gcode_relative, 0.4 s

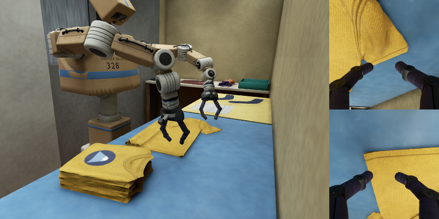R 511 -183 861, 4 25 -97, -100 6 -2, 36, tips 0 -27 146, 0 26 146. L 556 167 869, 23 -42 -88, 87 50 -1, 37, tips 0 27 146, 0 -26 147. Base. Camera 797 -834 1169, -44 86 -26, 89 46 2

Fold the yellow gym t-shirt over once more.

T1 G91 G1 X21.8 Y0.7 Z-17.4 A1.5 B1.2 C-0.3 S36.7
T2 G91 G1 X30.9 Y-6.9 Z-22.9 A-3.3 B-1.5 C3.7 S36.5
